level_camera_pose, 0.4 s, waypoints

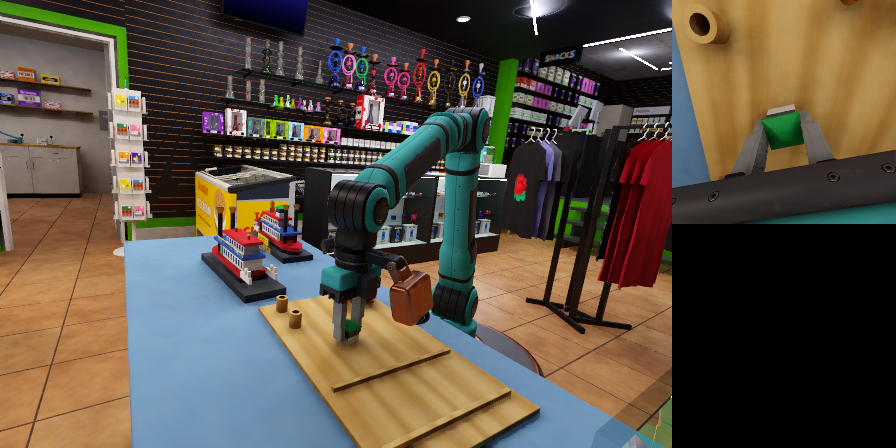R 44 310 557, 0 100 0, 69 0 72, 34. Camera 344, 2 21 98, 100 -7 0
R511577389500600500569500572034

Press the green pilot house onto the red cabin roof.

R489557413500600500573500569023
